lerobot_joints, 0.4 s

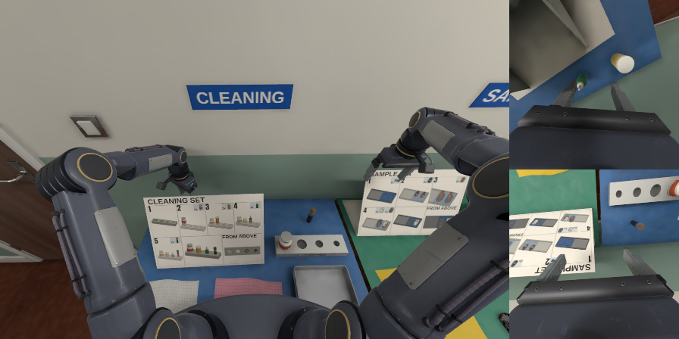R joints 18 22 -7 74 -14 72 -23, 483 -460 323, 8 0 -100, 0 100 0, 110. L joints 12 48 10 78 -34 59 -23, 555 274 143, -4 2 -100, 59 81 0, 66. Torso joints 590. Base. Camera 54 -3 806, 70 -2 -71, -2 -100 0
{"right_j1.pos": 18.4, "right_j2.pos": 22.1, "right_j3.pos": -6.8, "right_j4.pos": 73.9, "right_j5.pos": -14.2, "right_j6.pos": 71.7, "right_j7.pos": -22.5, "right_grip.pos": 100, "left_j1.pos": 12.1, "left_j2.pos": 47.8, "left_j3.pos": 9.6, "left_j4.pos": 77.8, "left_j5.pos": -33.6, "left_j6.pos": 59.3, "left_j7.pos": -22.7, "left_grip.pos": 60, "t1.pos": 589.9, "forward.pos": 0.0, "left.pos": 0.0, "turn_left.pos": 0.0}

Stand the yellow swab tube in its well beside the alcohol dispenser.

{"right_j1.pos": 18.4, "right_j2.pos": 22.1, "right_j3.pos": -6.8, "right_j4.pos": 73.8, "right_j5.pos": -14.3, "right_j6.pos": 71.7, "right_j7.pos": -22.5, "right_grip.pos": 100, "left_j1.pos": 21.8, "left_j2.pos": 48.8, "left_j3.pos": 10.6, "left_j4.pos": 75.5, "left_j5.pos": -32.7, "left_j6.pos": 54.5, "left_j7.pos": -34.3, "left_grip.pos": 60, "t1.pos": 589.9, "forward.pos": 0.1, "left.pos": 0.0, "turn_left.pos": 0.0}
